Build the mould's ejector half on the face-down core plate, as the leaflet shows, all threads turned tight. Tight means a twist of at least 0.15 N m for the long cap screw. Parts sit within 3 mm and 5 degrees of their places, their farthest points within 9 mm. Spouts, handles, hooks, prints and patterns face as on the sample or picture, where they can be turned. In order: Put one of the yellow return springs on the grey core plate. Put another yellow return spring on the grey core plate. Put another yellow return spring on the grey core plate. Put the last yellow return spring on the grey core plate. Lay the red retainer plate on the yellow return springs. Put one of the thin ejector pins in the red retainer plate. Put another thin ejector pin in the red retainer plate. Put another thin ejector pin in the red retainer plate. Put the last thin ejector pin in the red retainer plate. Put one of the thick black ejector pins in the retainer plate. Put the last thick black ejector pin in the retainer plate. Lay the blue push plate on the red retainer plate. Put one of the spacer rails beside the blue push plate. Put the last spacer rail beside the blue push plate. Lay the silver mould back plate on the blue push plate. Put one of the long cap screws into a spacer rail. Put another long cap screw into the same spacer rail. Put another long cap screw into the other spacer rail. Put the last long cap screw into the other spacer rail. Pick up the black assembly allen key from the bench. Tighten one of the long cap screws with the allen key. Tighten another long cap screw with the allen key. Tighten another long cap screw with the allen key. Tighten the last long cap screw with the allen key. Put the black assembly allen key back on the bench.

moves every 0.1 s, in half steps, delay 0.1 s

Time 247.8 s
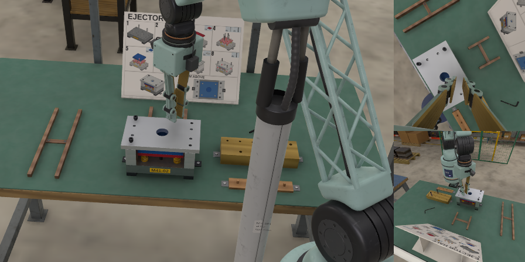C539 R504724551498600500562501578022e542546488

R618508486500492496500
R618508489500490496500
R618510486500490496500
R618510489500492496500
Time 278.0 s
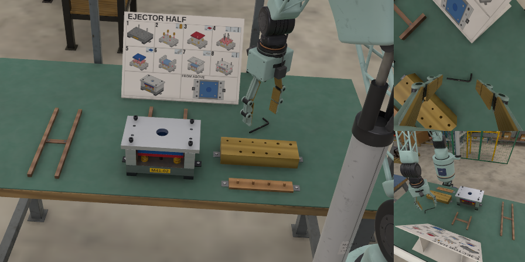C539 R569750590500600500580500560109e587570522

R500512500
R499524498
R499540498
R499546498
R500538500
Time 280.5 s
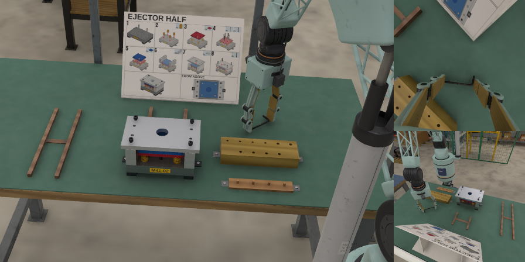C539 R569756589500600500580500560093e586574525

R499468498488510500500
R495458496482516501500
R491448492476524502500
R483440487470528503500
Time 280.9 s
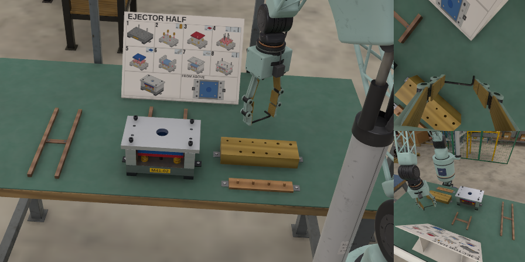C539 R568747588499599489586506550093e588572524

R475444480468528504500
R465452474468528504500
R458460466468528504500
R453468462468528504500
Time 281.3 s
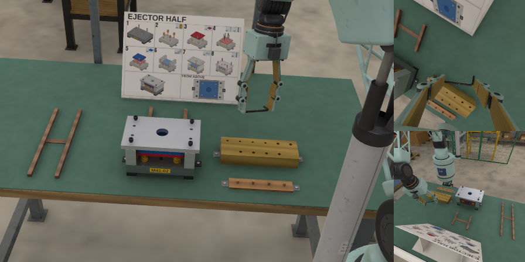C539 R563738584494596473594515532093e589573526

R450476460468528504500
R447484459466528505500
R446488457466526505500
R446488457465526506500
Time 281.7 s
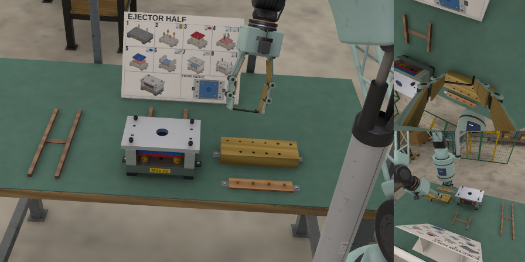C539 R551732575484587454597521507093e587579530

R447488454463526507500
R447488459463526507500
R449486458463524507500
R447486459464524509500
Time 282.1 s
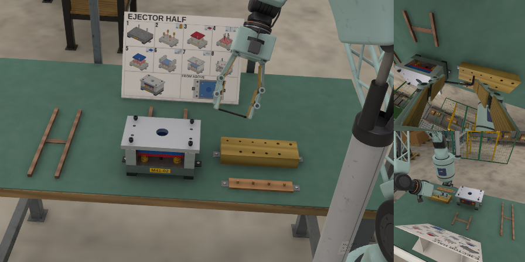C539 R541729567473574438596523485093e585586535

R446486457465526508500
R446488457465526506500
R447486459463524507500
R447486459462522510500
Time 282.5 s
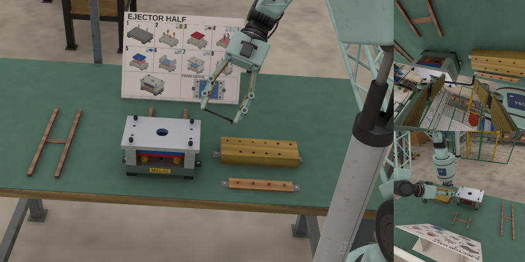C539 R530726558459557429591520464093e585593539

R449488458463522512500
R448488456463522512500
R447486459461520513500
R447486459461518513500
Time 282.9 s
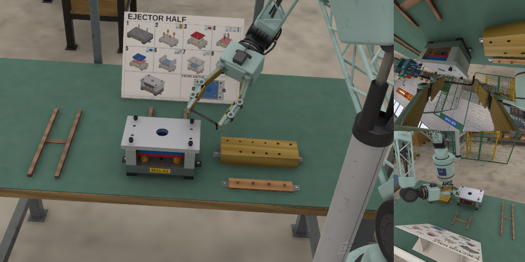C539 R519723550446536424584515447093e583600544

R447486459461518513500
R450488460463518512500
R454490464465516511500
R463498471470514508500
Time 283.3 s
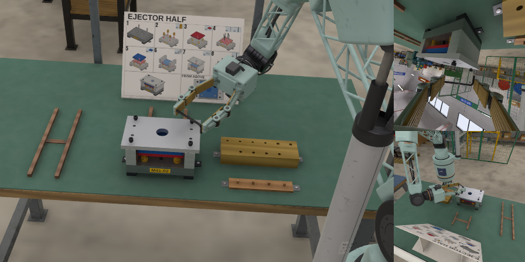C539 R509720542435513425576506435093e580608547

R472506479476512507500
R486512487484508504500
R494512494490506503500
R499508498
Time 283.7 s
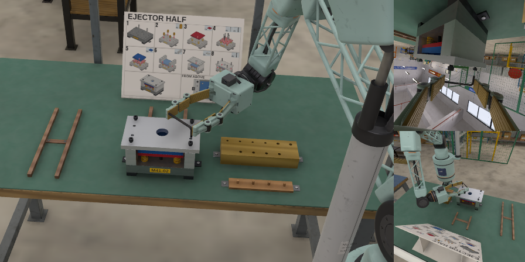C539 R505722539430501428572500430093e578615550

hold
hold
hold
hold
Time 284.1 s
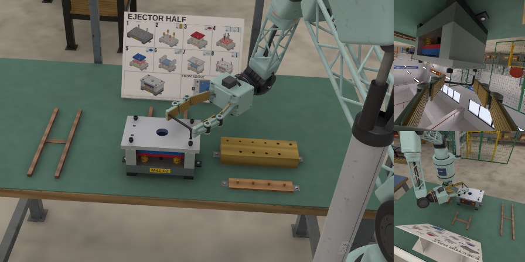C539 R505722539430501429571500430093e578615550

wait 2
R500512500498500501500
R501522502
R501522502497500502500
R500514500
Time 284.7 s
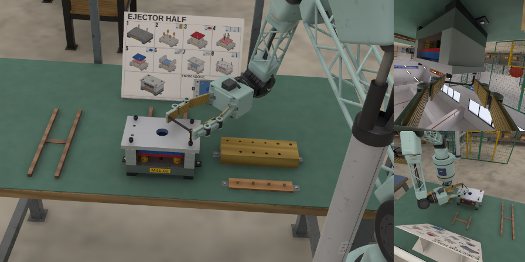C539 R505725539430499428572500430093e578619552

R499510498
R500510500502500499500
hold
R500502500502500499500
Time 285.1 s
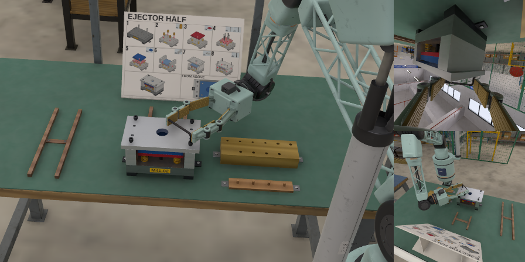C539 R505727539430499428572499430093e578621552

hold
hold
R500500500500500500500
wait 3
R500500500500500500516
hold
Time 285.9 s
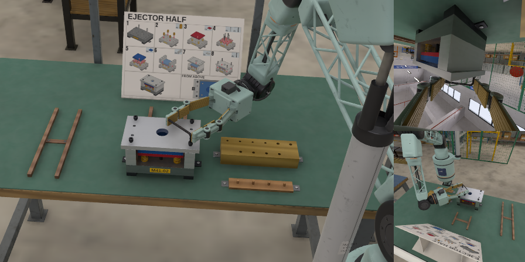C539 R505727539430499429571499430093e578620552

hold
hold
hold
hold
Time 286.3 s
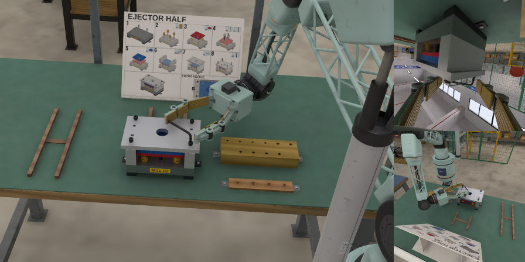C539 R505727539430499429571499430110e578620552

R501498502
R507496508
R512492514
R518488520
R517486518502498499500
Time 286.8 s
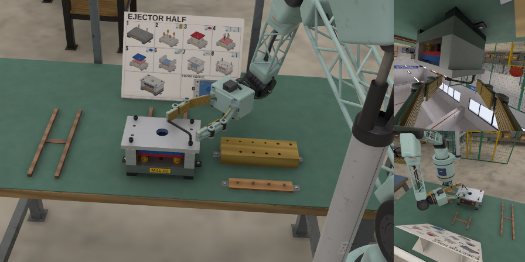C539 R507726541430500429571499430110e580620552

R510486510505494493500
R503484501510490485500
R499476498515486478500
R500472500519482473500
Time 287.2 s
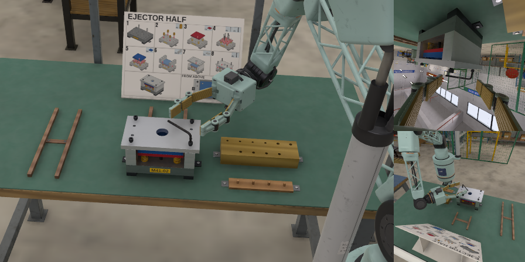C539 R509722543435510425575497434110e580612549

R502470499522480469500
R501470497521480468500
R499468498521480468500
R500468500522480469500
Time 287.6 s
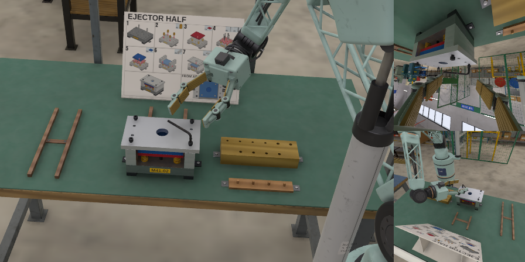C539 R509716542450534420582488444110e575596539

R500468500522480469500
R502472495524482470500
R500476488529484474500
R504482479532484480500
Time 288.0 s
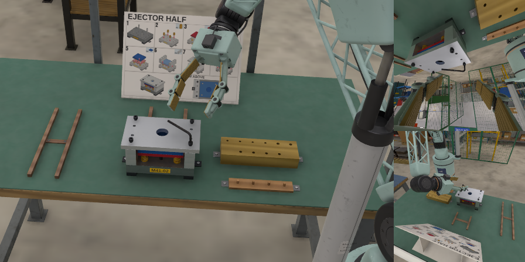C539 R509710542469555423585480451110e569583527

R506490474535484480500
R504500470535484480500
R505502468535484480500
R506504469538484481500
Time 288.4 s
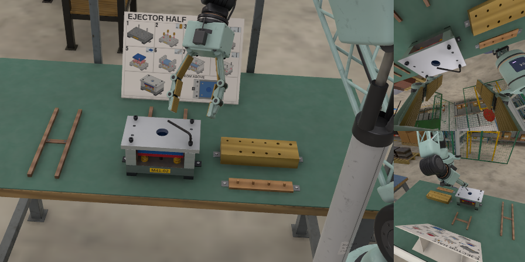C539 R510710536485575435587479455110e564568512

R506504469538484481500
R504504470537484484500
R503506473539486492500
R504504470540486498500
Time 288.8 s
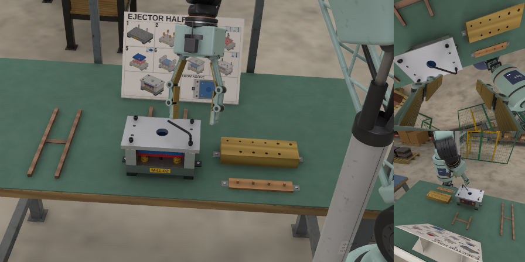C539 R511711530498590456590482459110e561556494

R507502468542486501500
R505504472539486501500
R505506472539486501500
R503510480535488501500
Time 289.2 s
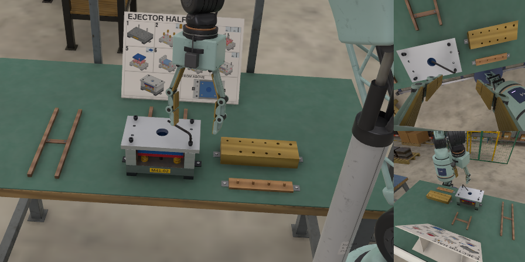C539 R512712524500598482593494465110e563543476

R501514486530490499500
R501512493522492499500
R499510498514494501500
R500504500507496501500
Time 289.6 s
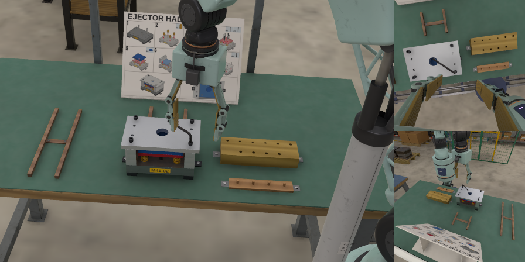C539 R512714522500600499595500470110e564539467

hold
R500502500502500499500
hold
hold
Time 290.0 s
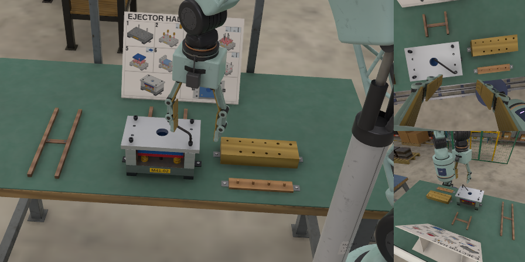C539 R513715522500600500596500470110e563539466

hold
R500510500500500500486
R500520500
R500534500
R500538500
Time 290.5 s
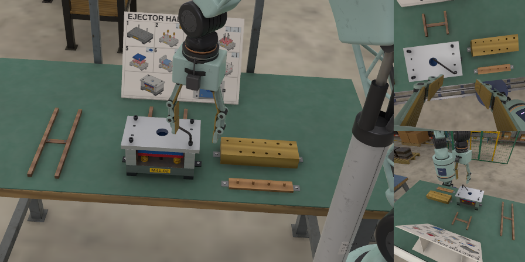C539 R513718522500600500596500470096e562541468

R500532500
R502522499
hold
R500502500
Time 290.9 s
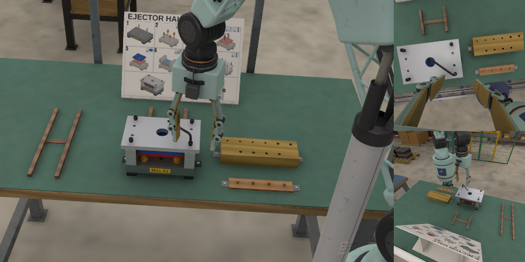C539 R513723522500600500596500470096e559543471

R500500500
hold
R501500502
R500500512500494500500
R499500523498488501500
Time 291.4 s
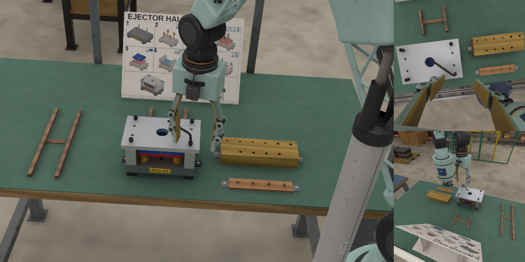C539 R513724522500600500596500470096e559543471

R503500533498486501500
R506500535500486500500
R511500535502486499500
R516502537502486499500
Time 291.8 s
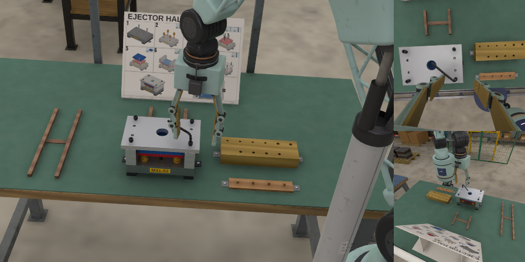C539 R513723528500600499598500481096e560545475

R527500540500486500500
R537500537500486500500
R552500526503486501500
R562500513503486501500
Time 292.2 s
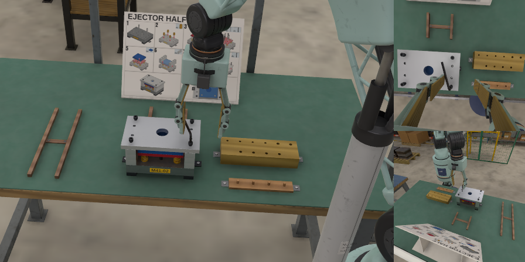C539 R520724536500600499600500491096e564545480

R568500487502486499500
R563500462501486497500
R540500436501486497500
R509498426501486497500
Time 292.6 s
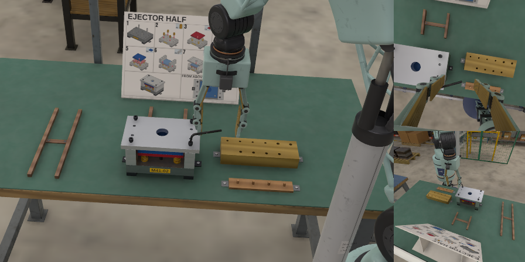C539 R532724532499600500600501501096e571541476

R470502432499486498500
R442500450499486498500
R424502483499486498500
R417502515497486499500
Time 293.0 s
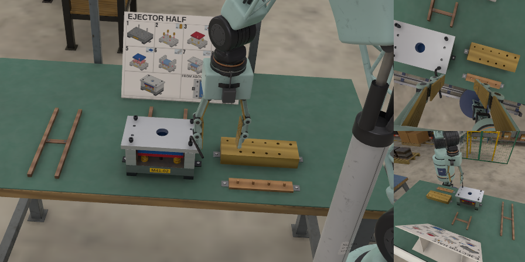C539 R526724520500600501599500511096e565540470

R431502548497486499500
R452500573497486502500
R487500586499486503500
R522502587499486503500
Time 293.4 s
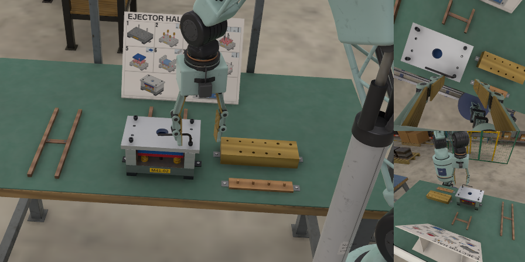C539 R513724530501600499598499521096e559546477

R554502566502486503500
R573500539502486503500
R579500501504486502500
R572500468504486500500
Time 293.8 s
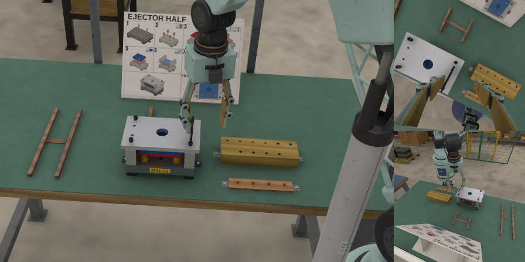C539 R524724542499600498595501531096e567546483

R544500440503486498500
R513498426501486497500
R474500430501486497500
R447500443498486497500
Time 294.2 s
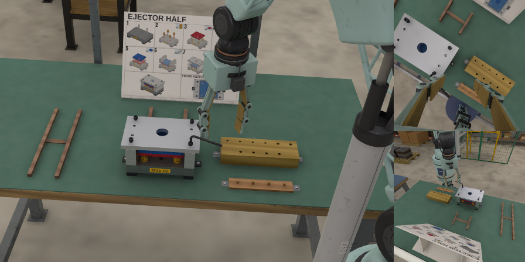C539 R531724530499600500591501541096e569541475

R423502474498486497500
R416502506497486499500
R425502542498484501500
R445500570498484501500
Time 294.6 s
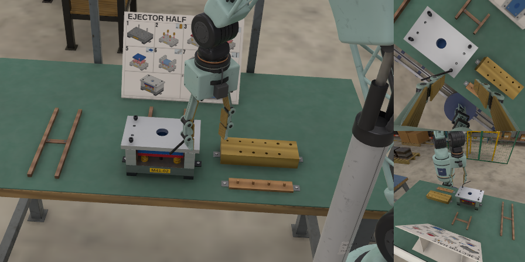C539 R519724526501600501587499549096e562543473

R479500585499486503500
R512502585499488503500
R547502567500486504500
R567502545502486503500
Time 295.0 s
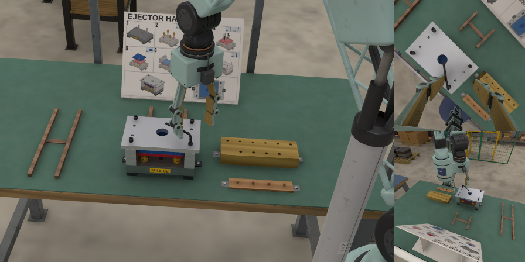C539 R514724543501600499581500559096e561550484

R576500505504486502500
R569498472504486500500
R548498443502486499500
R519498427501486497500
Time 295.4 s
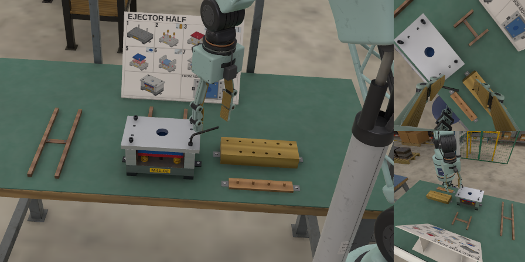C539 R528724542499600500574501567096e569545482

R480500428501486497500
R448502437501486497500
R424502467499486498500
R413500496497486499500
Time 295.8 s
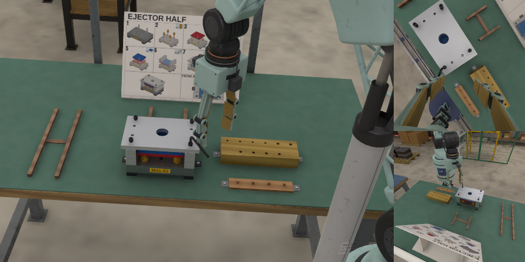C539 R523724529500600501568499574096e563543475

R419500536497484499500
R439502562497486502500
R472502580498486504500
R504502585499486503500
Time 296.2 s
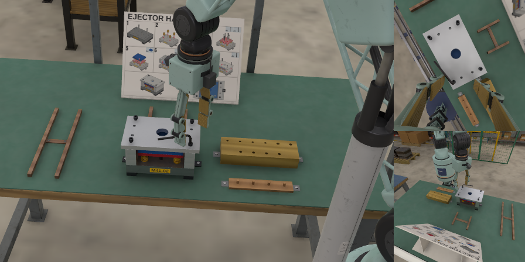C539 R508724537501600499559500580096e556550481

R539500572502486503500
R563502550502486503500
R575500510504486502500
R571500478503486501500
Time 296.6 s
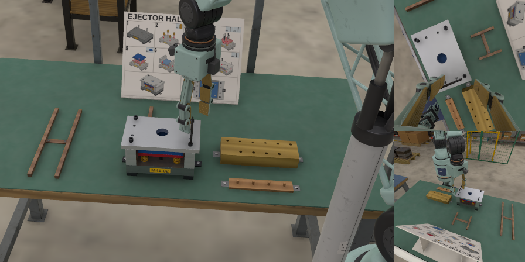C539 R517725550500600498550501586096e563550487

R550500446502486499500
R524498429502486499500
R486498423501486497500
R456500431501486497500
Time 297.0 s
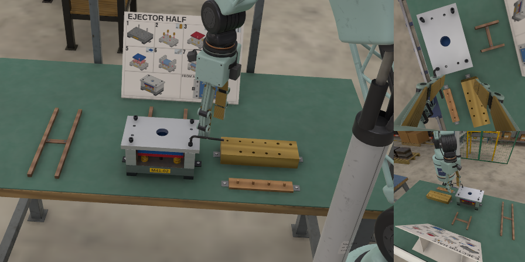C539 R525725538499600500542500591096e566545480

R434502457498486497500
R427502481497486499500
R432500506497486499500
R442502519498486501500
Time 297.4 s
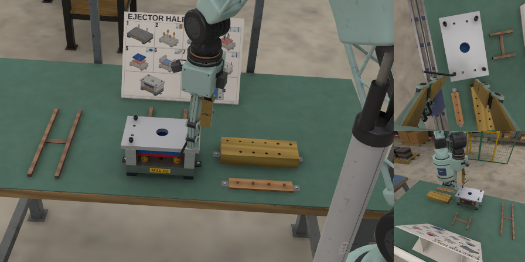C539 R512725531501600501532499595096e557547477

R456500527498486501500
R465502531499486503500
R472500532500486504500
R478500531502488503500
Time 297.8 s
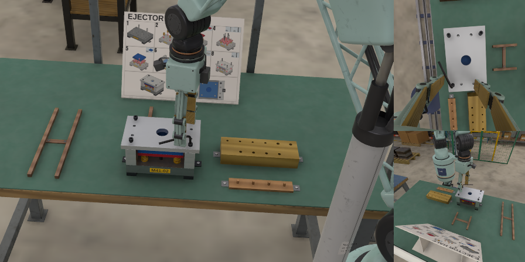C539 R504725535502600499521501598097e553550480

R484500528502488503500
R484500525502490503500
R490500519504496502500
hold
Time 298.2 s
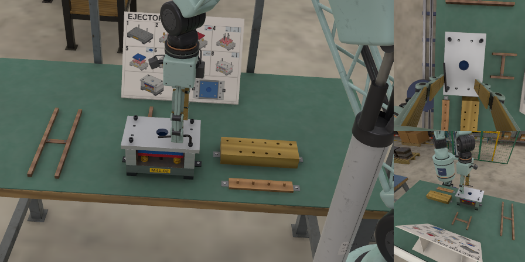C539 R501725539501600498511502599098e552552482

hold
hold
R504500495503496501460
R513502479503490501460
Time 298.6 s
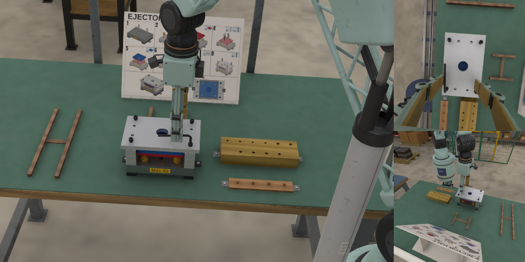C539 R501725539500600499510501599098e553551481

R524504457503482501460
R528502448503476501460
R523502452500478500460
R514500469500486500460
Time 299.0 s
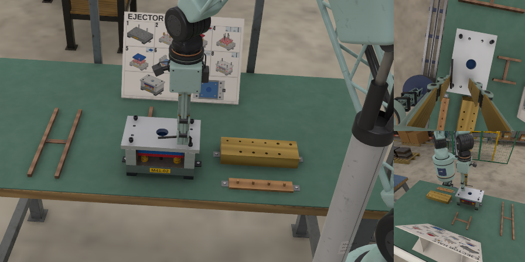C539 R506725530500600501495499600046e555547476

R508502486497494499461
hold
hold
hold
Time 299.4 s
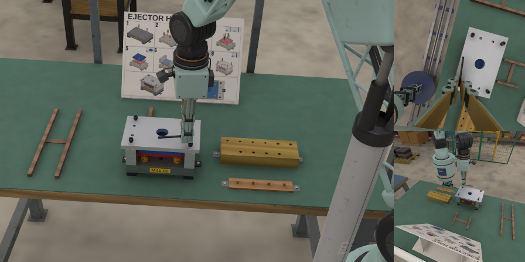C539 R507725528500600500491500600005e555547475

R500486500
R498474501
R491472500501506502500
R480480502501514502500
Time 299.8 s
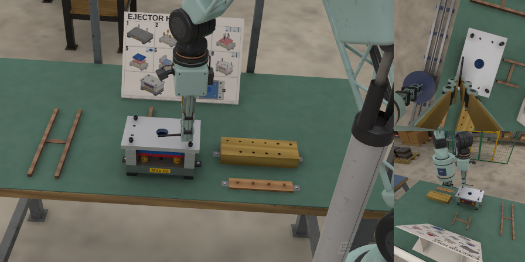C539 R507722528500600500491500600005e557545473

R463490503500524500500
R446496506500532500500
R432502506501538502500
R428500506501540502500
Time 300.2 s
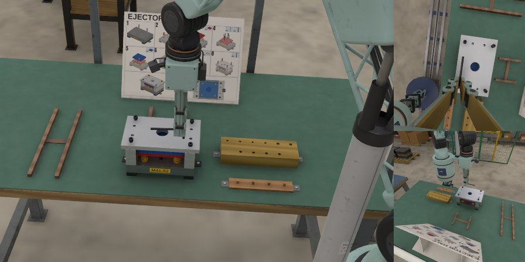C539 R498720529500600500510500599005e552547473

R430498505502540503500
R428498506503540505500
R430498505501540506500
R430500505500540504500
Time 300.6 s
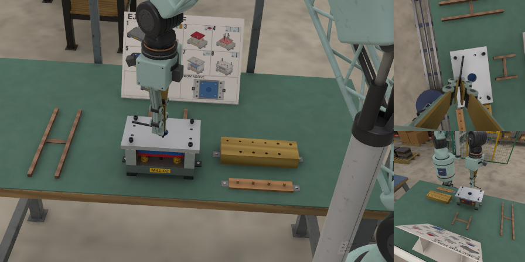C539 R484720530499600501538499592005e544551473

R431500507500538504500
R437500506502536503500
R447500505502530503500
R459502505502524503500
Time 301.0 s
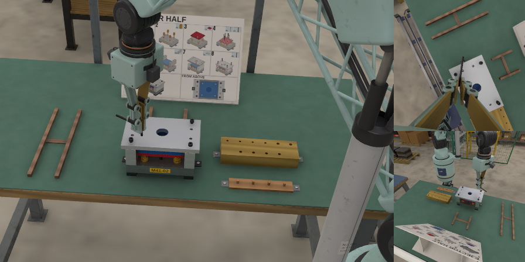C539 R470720531499600502562499579005e537556474

R476506502500514504500
R489510501502508503500
R498506501501504502500
hold
